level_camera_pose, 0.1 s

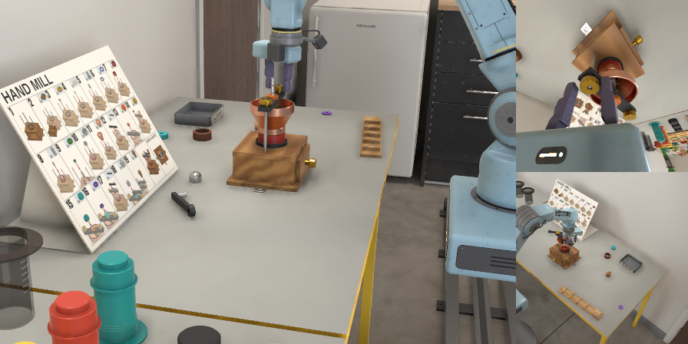R 63 365 1516, 0 100 0, 75 0 -66, 37. Base. Camera 1312, 1 35 94, 100 -2 0
R516591629500600500575500434037 B500500500

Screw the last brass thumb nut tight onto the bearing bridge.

R517591631500600499596499473037
